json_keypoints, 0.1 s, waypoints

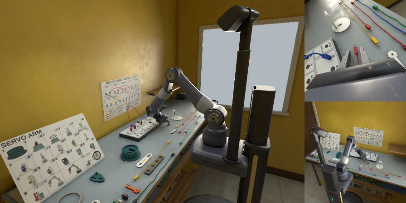R 478 -189 45, -24 -75 -61, -95 30 0, 30. Base. Camera -106 1036 606, 49 -83 -27, -87 -50 -3
{"arm": {"points": [506.3, -98.8, 118.9, 501.8, -196.7, 45.3, 454.2, -181.6, 45.1]}, "base": [0.0, 0.0, 0.000]}

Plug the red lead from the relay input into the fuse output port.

{"arm": {"points": [504.3, -112.9, 102.3, 499.6, -210.4, 28.2, 452.1, -195.2, 27.9]}, "base": [0.0, 0.1, 0.000]}
